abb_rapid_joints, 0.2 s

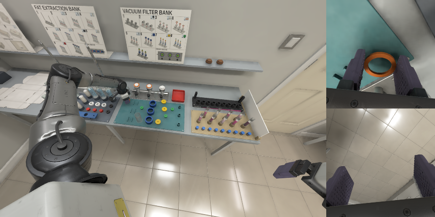R joints 105 37 -86 110 106 -98 74, 464 -138 1199, 0 0 -100, 0 -100 0, 94. L joints 62 89 -108 75 104 -46 -23, 282 720 814, 0 0 -100, 5 100 0, 46. Torso joints 375. Head 55 54. Camera 201 60 1515, 33 48 -81, 82 -57 0
T_ROB_R: MoveAbsJ [105.0,37.4,-85.9,109.5,105.7,-98.3,73.6], vmax, fine, tool0;
T_ROB_R: g_MoveTo 94.0;
T_ROB_L: MoveAbsJ [62.1,88.9,-108.1,74.5,104.4,-45.8,-23.0], vmax, fine, tool0;
T_ROB_L: g_MoveTo 46.1;
Set_torso [375.2];
Set_head [55.4,54.4];

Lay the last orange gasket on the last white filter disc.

T_ROB_R: MoveAbsJ [105.0,37.4,-85.9,109.4,105.7,-98.3,73.6], vmax, fine, tool0;
T_ROB_L: MoveAbsJ [65.5,91.7,-103.4,78.3,99.5,-53.1,-19.5], vmax, fine, tool0;
T_ROB_L: g_MoveTo 44.5;
